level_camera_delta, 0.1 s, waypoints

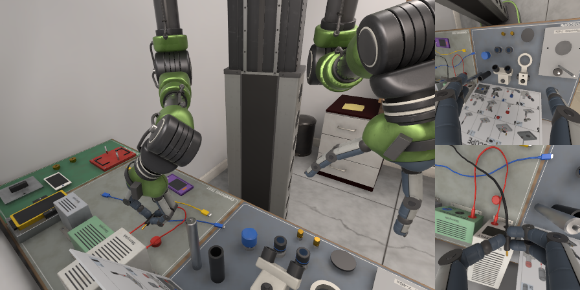R -171 414 416, -8 100 4, 95 9 -29, 3, tips 0 -11 129, 12 8 131, -12 9 131. L 211 270 309, -25 95 17, 69 30 -66, 126, tips 0 75 145, 12 -74 147, -12 -74 147. Base. Camera 569, -2 48 88, 100 5 0

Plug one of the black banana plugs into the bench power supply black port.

R499578496501526502497t500503499i500497498m500497499 L500500501500498500500 B501500500
